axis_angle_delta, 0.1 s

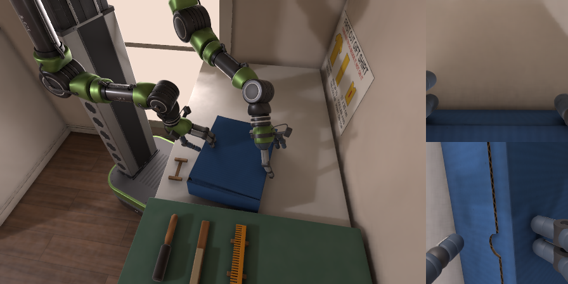R 473 -114 78, 66 24 -71, 71 13 70, 61, tips 0 -39 146, 12 39 146, -12 40 146. L 711 -49 76, 46 8 -88, 10 -99 -4, 107, tips 0 62 146, 12 -62 147, -12 -62 147. Base. Camera 773 -562 730, -33 56 -76, 87 49 -2

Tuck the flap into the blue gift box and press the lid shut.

right position: 0.0 0.0 -0.8; rotation: 0.05 0.99 -0.10 0.2; gripper: 6.1; thumb: 0.0 -0.1 0.0; index: 0.0 0.0 0.0; middle: 0.0 -0.2 0.0
left position: 0.0 0.0 -0.1; rotation: 0.83 -0.33 -0.44 0.1; gripper: 10.9; thumb: 0.0 0.0 0.0; index: 0.0 0.0 0.0; middle: 0.0 0.0 0.0
base: 0.0 0.0 0.0
